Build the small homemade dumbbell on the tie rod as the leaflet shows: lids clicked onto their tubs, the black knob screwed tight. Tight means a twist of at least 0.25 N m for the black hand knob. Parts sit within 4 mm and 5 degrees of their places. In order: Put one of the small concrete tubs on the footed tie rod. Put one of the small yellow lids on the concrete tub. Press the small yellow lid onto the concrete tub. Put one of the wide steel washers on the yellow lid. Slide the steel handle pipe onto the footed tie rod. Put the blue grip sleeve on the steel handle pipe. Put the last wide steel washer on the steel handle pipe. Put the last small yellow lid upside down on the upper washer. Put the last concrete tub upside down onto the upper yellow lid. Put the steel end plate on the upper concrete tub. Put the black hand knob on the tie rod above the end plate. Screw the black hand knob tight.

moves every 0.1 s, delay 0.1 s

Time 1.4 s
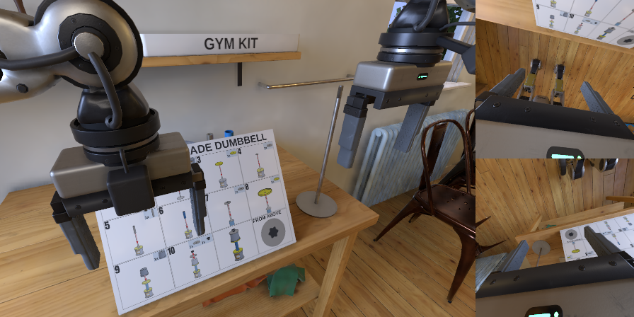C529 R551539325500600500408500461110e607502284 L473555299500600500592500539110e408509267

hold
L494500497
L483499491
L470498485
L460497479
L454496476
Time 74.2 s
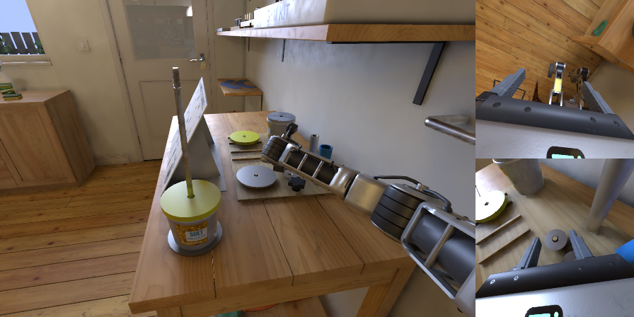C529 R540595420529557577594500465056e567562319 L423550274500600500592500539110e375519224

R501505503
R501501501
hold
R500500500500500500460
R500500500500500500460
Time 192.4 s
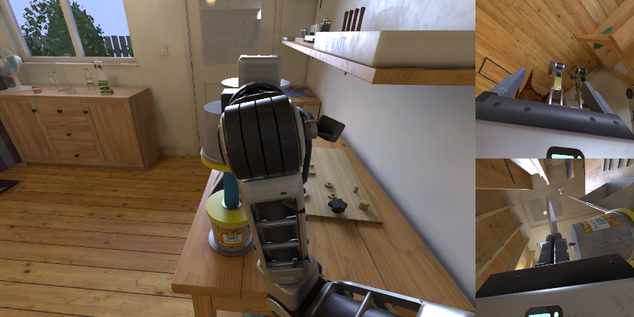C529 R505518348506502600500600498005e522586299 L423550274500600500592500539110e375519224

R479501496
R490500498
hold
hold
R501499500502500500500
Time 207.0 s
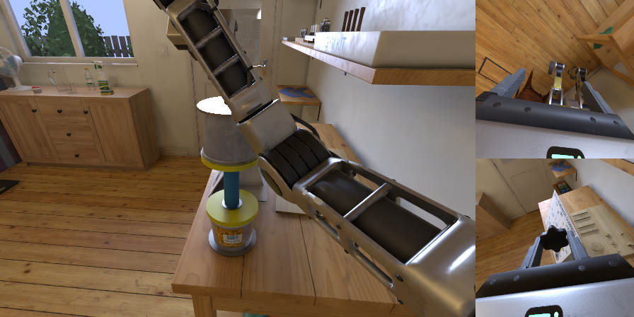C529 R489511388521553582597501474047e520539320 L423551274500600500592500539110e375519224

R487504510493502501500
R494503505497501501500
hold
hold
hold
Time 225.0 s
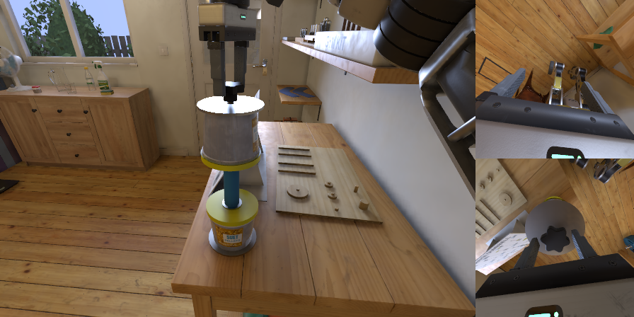C529 R496522358499600500462499408064e547494315 L423550274500600500592500540110e375519224

R500500500500445500500
R500499500501445500500
R500500500501444500500
R500501500500444500500e501498499
R500500500500445500500
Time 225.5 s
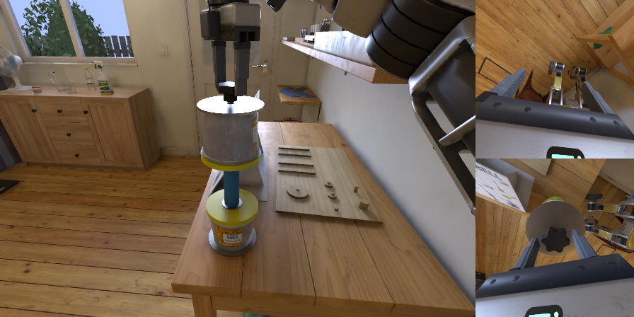C529 R496522358500600500560500420064e546497316 L423550274500600501592500539110e375519224

R500499500501445500500e500498499
R500500500500444500500
R500500500500448500460
R500500500500468500460
R501500500500488500460
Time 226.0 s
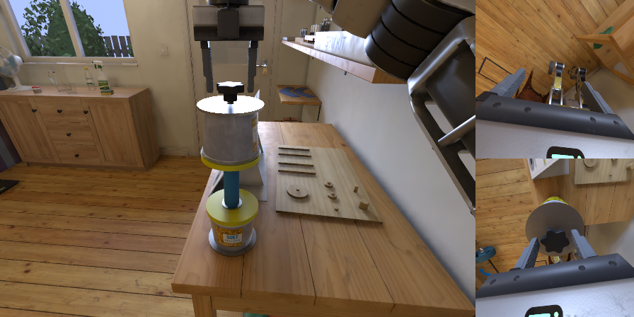C529 R496522358501600500600499509050e546497316 L423550274500600500592500540110e375519224

R500500500500498500490
R500500500500504500490e501495498
R500500500500524500490e501490494
R500500500500545500500
R500500500500554500500
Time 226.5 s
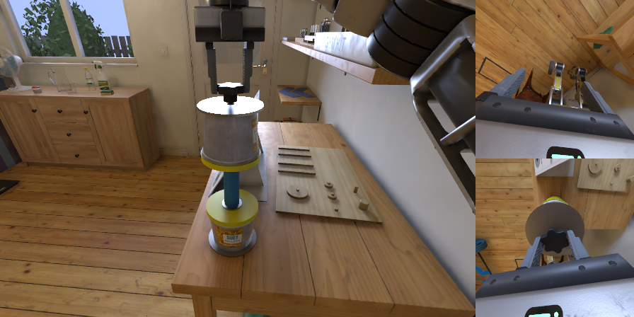C529 R496522358501600500600499505048e546495315 L423550274500600501592500539110e375519224

R500500500500556500500e500495497
R500500500500556500500
R499500500500556500500e499495497
R499500501500556500500
R499500501500557500500e499495497
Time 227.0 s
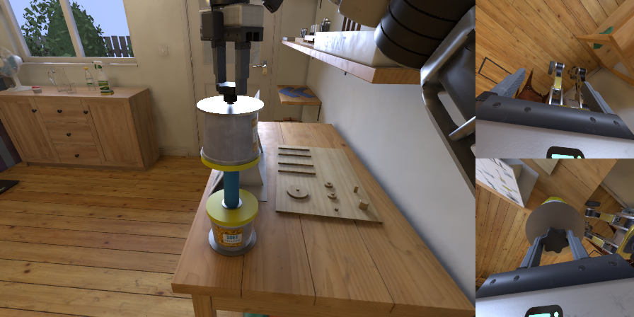C529 R496522358500600500556499417048e547493314 L423550274500600500592500539110e375519224

R499500501499557500500
R499500501499556500500e498494496
R499500501499556500500
R499500501499557500500
R499500502500557501500
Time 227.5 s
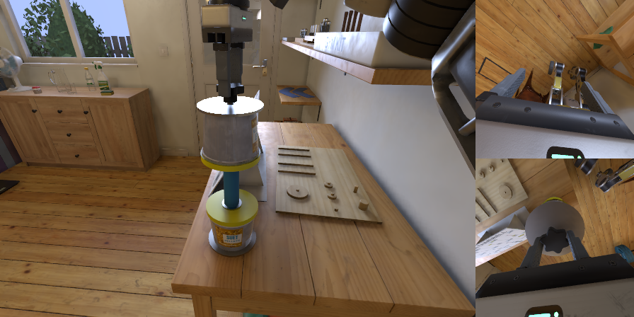C529 R496523358500600500456500410048e547490312 L423550274500600501592500539110e375519224

R499500502500556501500
R499500502500556501500e498495496
R499500502500556501500
R499500503500557501500
R499500503500557501500e498493495
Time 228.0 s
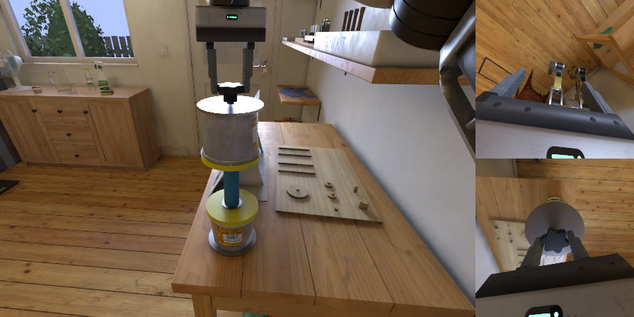C529 R496522358500600500400500493048e546488310 L423550274500600501592500540110e375519224

R500500503500557501500
R500500503500556500500e500500499
R500500503501556500500
R501500502501557500500
R501500502500557500500e501501501
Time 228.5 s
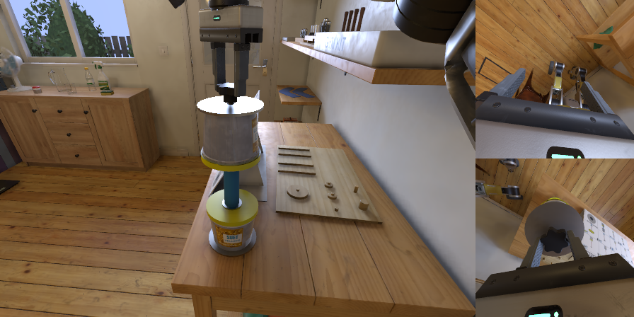C529 R496523358500600500444500583048e546487309 L423550274500600501592500539110e375519224

R501500502500556500500
R501500502500556500500
R501500502500553500500e496495495
R501500501500534500500
hold
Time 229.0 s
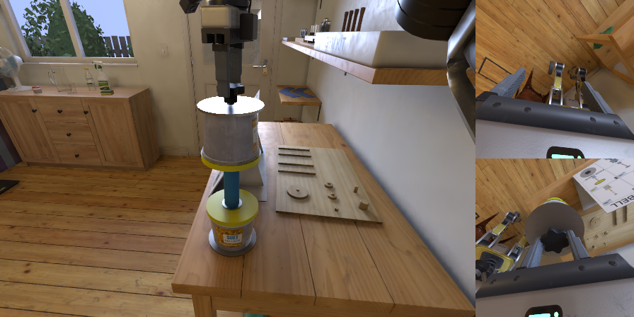C529 R496523358500600501543499590048e545486308 L423550274500600501592500539110e375519224

R501500501500502500500
hold
R501500501500500500516
hold
hold
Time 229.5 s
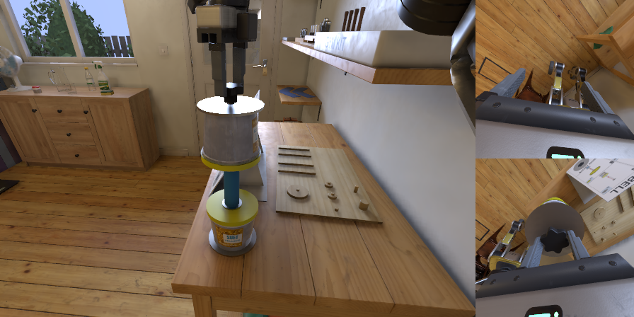C529 R496523358500600501553499585063e545485308 L423550274500600501592500539110e375519224

hold
R500500500500496500500
R500500500500475500500
R500500500500453500500
R500500500500443500500e503505504
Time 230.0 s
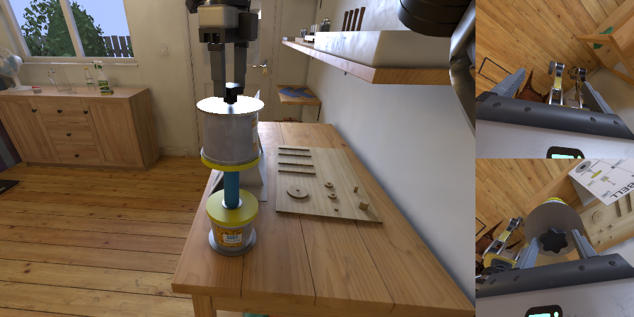C529 R496523358500600501539499592064e545486308 L423550274500600501592500539110e375519224

R500500500500441500500
R499500500501440500500
R500501500500440500500e503505504
R500500500500440500500
R500500500500441500500
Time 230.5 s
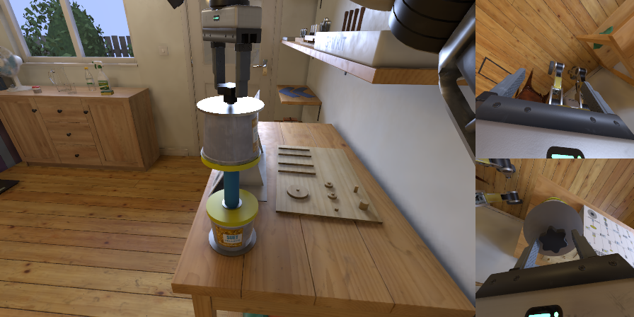C529 R496523358499600501436499577064e547489311 L423550274500600500592500539110e375519224

R500500500500441500500e500506504
R500500500500441500500
R500500499501440500500
R500500500501440500500e500504503
R500500500500441500500
